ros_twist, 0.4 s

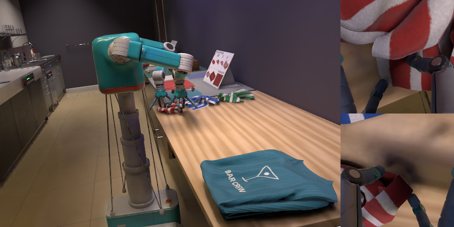R 330 32 832, -1 1 -100, -47 -88 0, 50, tips 0 -32 123, 96 0 109, 0 31 123, -93 0 111. L 220 167 814, 1 -5 -100, 36 -93 5, 43, tips 0 27 123, 96 0 108, 0 -29 123, -95 0 110. Base. Camera 134 -1802 1357, 6 96 -29, 99 -10 -11

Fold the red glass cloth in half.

right_twist: {linear: {x: 0.000, y: 0.000, z: 0.000}, angular: {x: 0.00, y: 0.00, z: 0.00}}
right_gripper: {position: 0.042}
right_thumb: {thumb_x: 0.000, thumb_y: 0.011, thumb_z: -0.003}
right_index: {index_x: 0.000, index_y: 0.000, index_z: 0.000}
right_middle: {middle_x: 0.000, middle_y: -0.014, middle_z: -0.003}
right_ring: {ring_x: 0.000, ring_y: 0.000, ring_z: 0.000}
left_twist: {linear: {x: 0.004, y: -0.011, z: 0.002}, angular: {x: 0.11, y: 0.03, z: 0.00}}
left_gripper: {position: 0.000}
left_thumb: {thumb_x: 0.000, thumb_y: -0.058, thumb_z: -0.029}
left_index: {index_x: -0.012, index_y: 0.000, index_z: 0.009}
left_middle: {middle_x: 0.000, middle_y: 0.087, middle_z: -0.047}
left_ring: {ring_x: 0.010, ring_y: 0.000, ring_z: 0.013}
cmd_vel: {linear: {x: 0.000, y: 0.000}, angular: {z: 0.000}}
